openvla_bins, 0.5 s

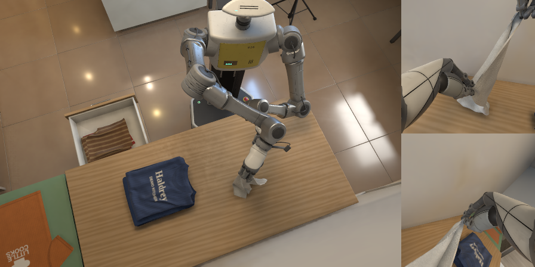R 195 179 1229, -22 60 77, -53 59 -61, 0, tips 20 57 131, 28 62 137, 6 49 132, -11 51 132. L 265 98 1457, -39 76 52, -69 -61 38, 0, tips 18 -46 135, 30 -54 136, 7 -55 135, -11 -51 132. Base. Camera 2459, 0 -33 -94

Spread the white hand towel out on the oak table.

110 124 117 119 116 111 0 128 128 128 128 128 128 128 128 128 128 128 128 161 114 89 131 172 149 0 128 128 128 128 128 128 128 128 128 128 128 128 128 128 128
